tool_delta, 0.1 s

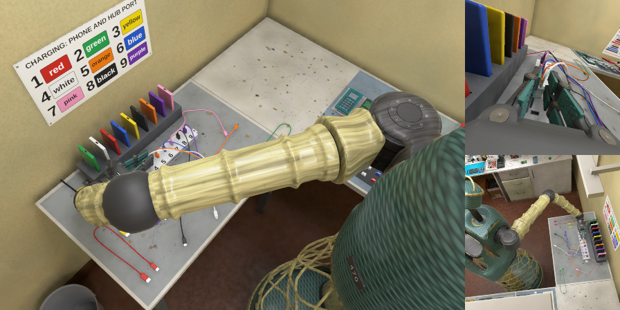R -218 1048 630, 61 19 77, 78 0 -63, 15. Camera 1117, 6 84 53, 100 -7 0

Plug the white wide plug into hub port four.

R486500502500498500491
